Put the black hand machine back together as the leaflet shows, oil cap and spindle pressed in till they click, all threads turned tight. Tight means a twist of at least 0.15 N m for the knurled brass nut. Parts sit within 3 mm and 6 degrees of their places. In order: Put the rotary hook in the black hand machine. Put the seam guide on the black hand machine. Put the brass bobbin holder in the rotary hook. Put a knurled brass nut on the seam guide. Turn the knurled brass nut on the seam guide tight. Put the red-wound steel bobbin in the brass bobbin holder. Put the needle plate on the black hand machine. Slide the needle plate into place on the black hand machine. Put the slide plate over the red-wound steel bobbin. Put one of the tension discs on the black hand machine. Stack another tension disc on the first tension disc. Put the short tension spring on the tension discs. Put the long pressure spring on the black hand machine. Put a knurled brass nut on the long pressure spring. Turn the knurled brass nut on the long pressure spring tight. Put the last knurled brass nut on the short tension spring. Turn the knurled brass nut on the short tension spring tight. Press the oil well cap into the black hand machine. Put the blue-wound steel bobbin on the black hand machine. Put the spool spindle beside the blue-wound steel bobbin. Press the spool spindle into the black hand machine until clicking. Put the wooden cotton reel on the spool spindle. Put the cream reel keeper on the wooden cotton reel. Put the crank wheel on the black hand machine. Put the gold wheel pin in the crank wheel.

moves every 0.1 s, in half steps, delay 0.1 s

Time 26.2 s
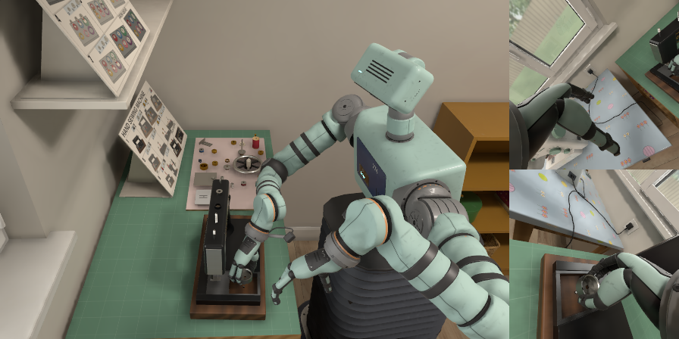C536 R500721429500600501430501429034t513515604i520561605m505562605e522697517 L527656368500600500598500518081t513510603i518411604m503410605e608644338

hold
hold
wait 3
R499508504
R498522506
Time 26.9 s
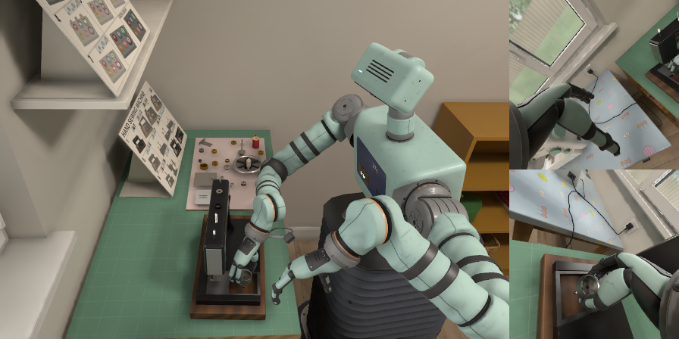C536 R500721429500600500430500429034t513515604i520561605m505562605e522697518 L527656368500600500598500518081t513510603i518411604m503410605e608644338

R499526504
R500524503
R501522501
R503520503
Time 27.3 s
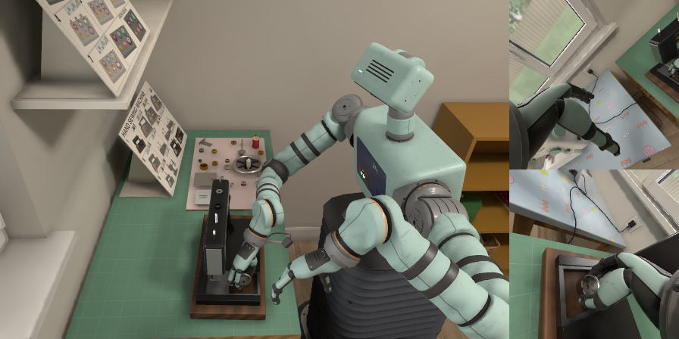C536 R499727430500600500430500429034t513515604i520561605m505562605e524699519 L527656368500600500598500518081t513510603i518411604m503410605e608644338

R503514503
R501508501
R501502501
hold
